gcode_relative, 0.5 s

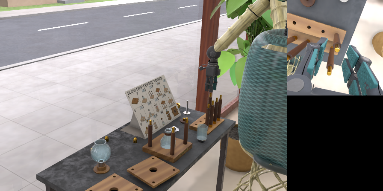R 540 -588 220, -1 1 -100, -7 -100 -1, 42. Base. Camera -118 1305 919, 49 -79 -36, -85 -53 1

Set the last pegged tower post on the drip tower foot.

G91 G1 X-1.1 Y-4.3 Z-9.3
